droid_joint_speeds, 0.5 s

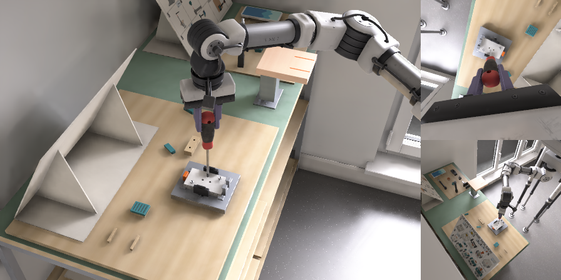R joints 41 100 -80 86 -80 100 -78, 798 30 1079, 1 1 -100, 82 57 1, 31. Torso joints 679. Base. Camera 500 813 1841, 25 -67 -70, -94 -34 0

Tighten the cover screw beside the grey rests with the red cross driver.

[0.12, 0.02, 0.01, 0.18, 0.05, -0.01, -1.50, 0.81, -0.001, 0.000, 0.000, 0.000]
